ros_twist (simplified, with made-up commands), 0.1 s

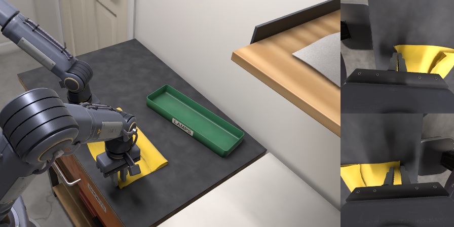R 407 -220 13, 1 0 -100, -100 5 -1, 17. L 422 -2 13, 1 0 -100, 100 -5 1, 2. Camera 76 -701 832, 53 50 -68, 75 -65 10

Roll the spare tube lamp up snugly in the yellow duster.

right_twist: {linear: {x: 0.000, y: 0.000, z: 0.000}, angular: {x: 0.00, y: 0.00, z: 0.00}}
right_gripper: {position: 0.000}
left_twist: {linear: {x: 0.000, y: 0.000, z: 0.000}, angular: {x: 0.00, y: 0.00, z: 0.00}}
left_gripper: {position: 0.000}
